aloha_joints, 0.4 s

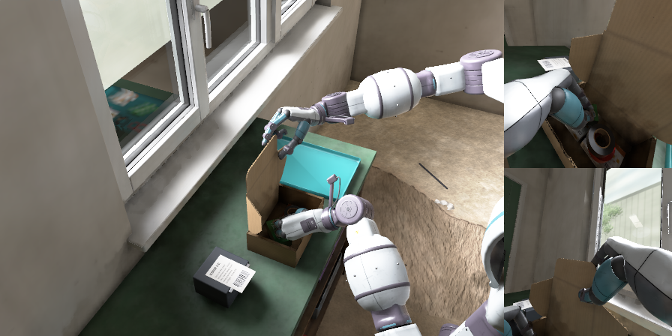R joints 73 57 -72 99 7 23 85, 724 -107 1021, 17 83 -53, 59 35 73, 29, tips 21 23 153, 22 92 155, 9 55 93. L joints 27 9 -41 113 -37 -85 118, 643 -2 830, 64 -31 -70, -42 -91 1, 0, tips 26 -49 151, 27 -64 155, 8 -56 79. Torso joints 501. Camera 230 791 1886, 40 -62 -68, -85 -52 -2
[0.472, 0.152, -0.716, 1.969, -0.653, -1.475, 2.063, 0.00, 0.026, -0.049, 0.151, 0.027, -0.064, 0.155, 0.008, -0.056, 0.079, 1.272, 0.997, -1.264, 1.721, 0.130, 0.408, 1.480, 0.25, 0.021, 0.023, 0.153, 0.022, 0.092, 0.155, 0.009, 0.055, 0.093, 0.501]

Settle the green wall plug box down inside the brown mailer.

[0.474, 0.151, -0.717, 1.957, -0.654, -1.474, 2.064, 0.00, 0.023, -0.057, 0.149, 0.027, -0.054, 0.151, 0.008, -0.055, 0.080, 1.214, 0.982, -1.202, 1.705, 0.133, 0.460, 1.393, 0.27, 0.021, 0.022, 0.153, 0.021, 0.094, 0.155, 0.009, 0.055, 0.093, 0.501]
